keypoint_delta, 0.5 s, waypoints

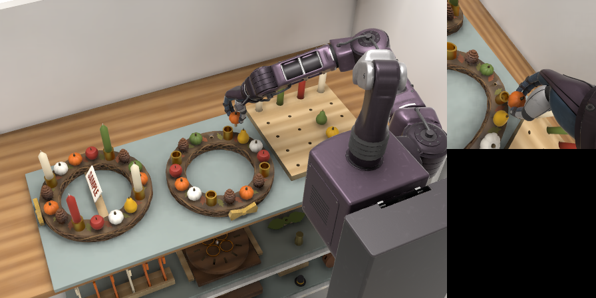R 22 1081 1169, 0 100 0, -62 0 78, 29, tips 12 18 104, 20 59 105, 5 59 105, -9 36 47, -18 35 43. Base. Camera 2074, -1 72 69, 100 1 0

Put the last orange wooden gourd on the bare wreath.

R431529503490500513508499490t502519495i499491498m500490497r500500500l501499501 B500500500
